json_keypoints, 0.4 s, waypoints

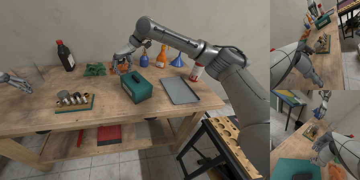R 637 -18 327, 0 0 -100, 1 100 0, 30, tips 15 28 134, 26 74 135, 7 74 136, -11 43 71. L 539 474 303, 1 0 -100, -58 82 -1, 104, tips 9 10 133, 25 -112 135, 6 -113 135, -11 -113 131. Base. Head -8 42. Camera 138 -10 644, 73 -10 -67, -14 -99 0
{"right": {"points": [636.7, -18.6, 446.7, 636.9, -43.1, 326.5, 637.2, 7.0, 326.8], "thumb": [14.8, 27.6, 134.1], "index": [25.6, 73.8, 135.4], "middle": [6.8, 73.9, 135.6], "ring": [-10.6, 43.3, 70.9]}, "left": {"points": [538.6, 474.6, 422.5, 503.5, 524.8, 302.2, 574.8, 423.7, 302.8], "thumb": [8.8, 10.0, 133.1], "index": [24.9, -112.4, 134.9], "middle": [6.5, -112.6, 135.3], "ring": [-11.4, -113.2, 131.3]}, "base": [0.0, 0.0, 0.000], "head": [-0.138, 0.734]}

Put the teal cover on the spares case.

{"right": {"points": [647.5, -72.7, 432.7, 655.7, -96.6, 312.8, 639.2, -49.7, 312.7], "thumb": [14.9, 28.0, 134.1], "index": [25.5, 73.4, 135.3], "middle": [6.8, 74.0, 135.5], "ring": [-10.6, 43.1, 70.7]}, "left": {"points": [538.6, 474.5, 422.4, 503.5, 524.8, 302.2, 574.8, 423.7, 302.7], "thumb": [8.8, 9.9, 133.1]}, "base": [0.0, 0.1, 0.000]}
